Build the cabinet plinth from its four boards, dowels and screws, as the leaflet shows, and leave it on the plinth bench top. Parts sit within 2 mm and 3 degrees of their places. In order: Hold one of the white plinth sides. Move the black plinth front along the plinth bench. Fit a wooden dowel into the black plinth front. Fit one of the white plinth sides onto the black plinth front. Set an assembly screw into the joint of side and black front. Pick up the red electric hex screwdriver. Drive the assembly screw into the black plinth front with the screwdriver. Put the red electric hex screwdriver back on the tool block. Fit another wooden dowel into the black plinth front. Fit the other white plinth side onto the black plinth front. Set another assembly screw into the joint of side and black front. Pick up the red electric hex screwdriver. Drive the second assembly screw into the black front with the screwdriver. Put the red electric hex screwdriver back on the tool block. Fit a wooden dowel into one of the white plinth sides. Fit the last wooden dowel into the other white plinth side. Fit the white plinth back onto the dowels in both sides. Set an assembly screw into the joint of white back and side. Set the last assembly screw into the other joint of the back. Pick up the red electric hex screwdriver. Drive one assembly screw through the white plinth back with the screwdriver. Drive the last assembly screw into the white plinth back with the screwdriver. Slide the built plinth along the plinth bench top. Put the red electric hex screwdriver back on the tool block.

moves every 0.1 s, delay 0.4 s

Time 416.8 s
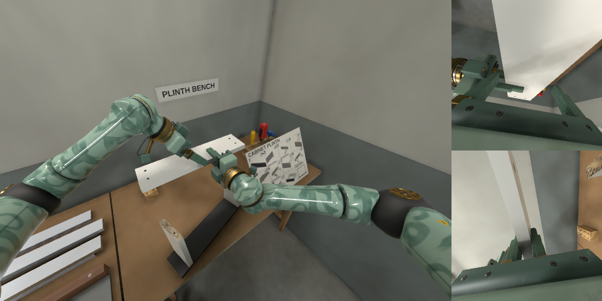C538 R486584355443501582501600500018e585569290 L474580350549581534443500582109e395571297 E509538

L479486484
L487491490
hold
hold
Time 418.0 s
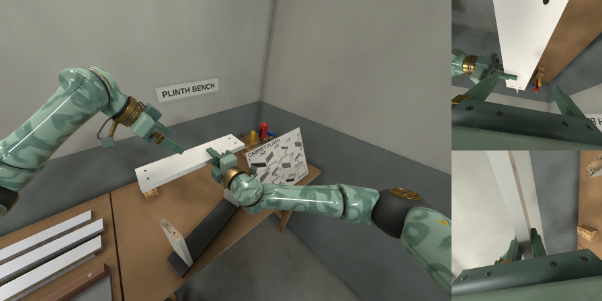C538 R486584355443501582501600500018e585569290 L458566349549580534443500582109e385561292 E509538

L474519539
L480532531501499500500
L485543523
L490548515
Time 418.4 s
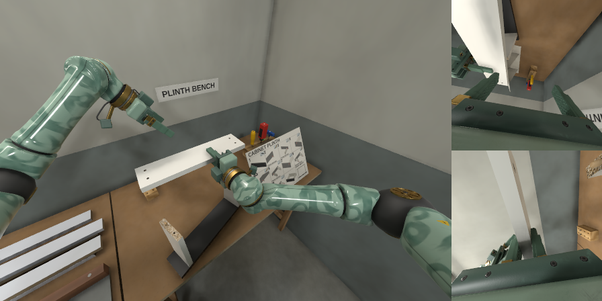C538 R486584355443501582501600500018e585569290 L445566370549581533443501582109e391561298 E509538

L493549510
L495545507
L497537505
L498521502
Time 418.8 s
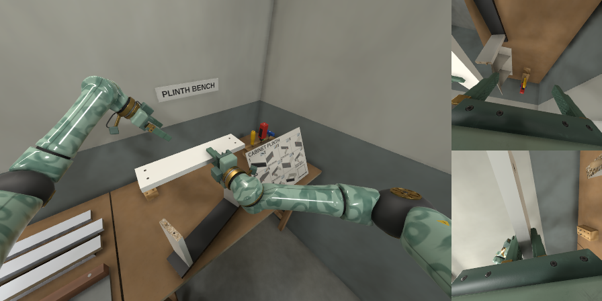C538 R486584355443501582501600500018e585569290 L438584380549581533443501582109e395568298 E509538

hold
hold
hold
hold
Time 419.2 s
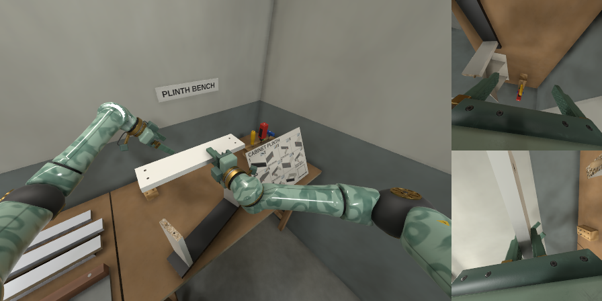C538 R486584355443501582501600500018e585569290 L436599383549581533443501582109e397574296 E509538

hold
R500495499494500509500
R500491499488500517500
R501489499486500520500e503509495
R501488499487500521500e501509496
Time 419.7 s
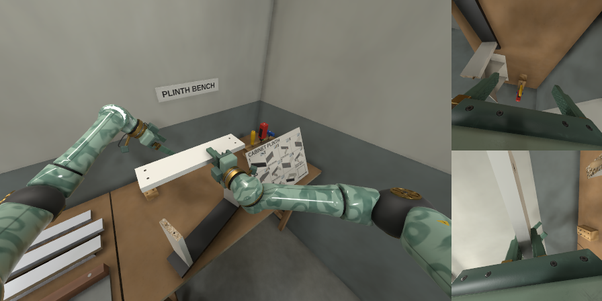C538 R486584355443501582501600500018e585569290 L436599383549581533443500582109e396574296 E509538

R500489499487500520500
R500490499487500520500
R500490499487500520500
R501489499487500520500
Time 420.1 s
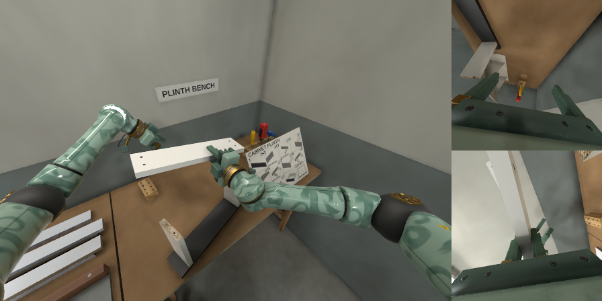C538 R486582355443501582481597485018e585572288 L436599383549581533443500582109e397574296 E509538

R500489499487500520500
R500490499487500520500
R500491499487500519500e497508496
R500492499487499520500
